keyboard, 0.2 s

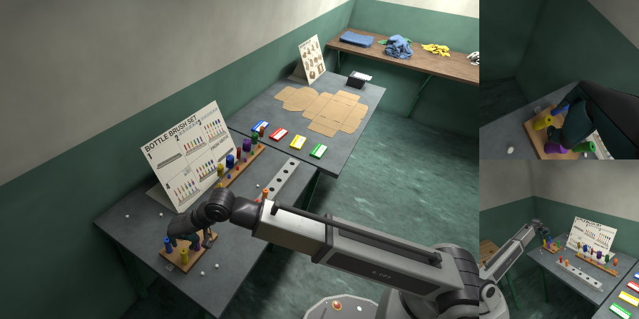R -128 751 443, 1 100 0, -99 1 14, 18, tips 15 22 122, 15 73 123, 6 37 87, -9 31 79, -18 32 70. Base. Camera 874, 4 66 75, 100 -6 0

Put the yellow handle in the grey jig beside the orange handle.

> a2 f26 s1 x1
